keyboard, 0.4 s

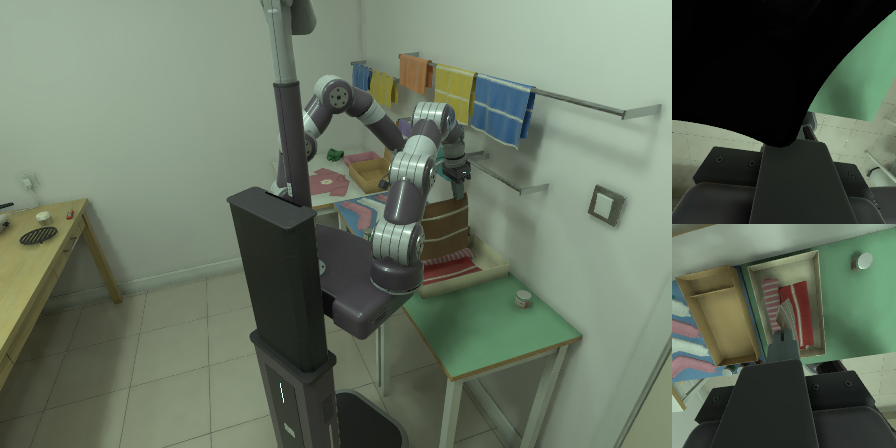R 381 615 1207, 20 98 7, 29 1 -96, 2. L 215 626 1153, 19 98 5, 30 -1 -95, 7. Base. Camera 927, -3 50 86, 100 6 0

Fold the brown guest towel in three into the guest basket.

L> x2
